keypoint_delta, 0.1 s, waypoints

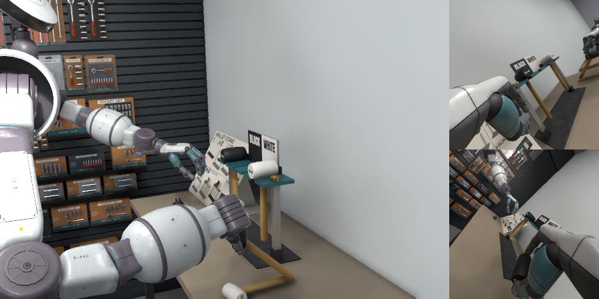R 21 524 1244, 23 85 48, -2 -49 87, 44, tips 23 13 153, 22 97 154, 9 56 78. L -131 490 1788, 54 82 -19, -78 57 26, 20, tips 22 -38 153, 30 -78 155, 6 -78 155. Base. Camera 693, -1 22 98, 100 4 0

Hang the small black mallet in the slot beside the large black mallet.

R498490524488492520498503491t500523498i502481497m500500500 L499500500504497499497502501t500500500i500499500m500501499 B500500500
